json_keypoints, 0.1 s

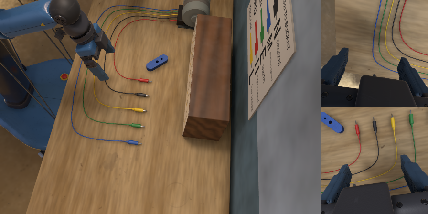R 465 -242 154, 38 0 -93, 0 -100 0, 94. L 474 156 131, 0 0 -100, 0 -100 0, 94. Camera 651 -815 966, -1 48 -88, 99 11 5
{"right": {"points": [420.1, -242.1, 265.4, 465.6, -184.7, 154.5, 465.4, -298.7, 154.1]}, "left": {"points": [474.3, 156.2, 251.4, 474.3, 99.2, 131.4, 474.3, 213.2, 131.4]}}

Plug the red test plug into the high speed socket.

{"right": {"points": [429.2, -237.0, 259.1, 474.6, -199.7, 148.2, 474.5, -273.7, 147.9]}, "left": {"points": [474.5, 156.4, 251.4, 474.5, 99.4, 131.4, 474.3, 213.4, 131.4]}}
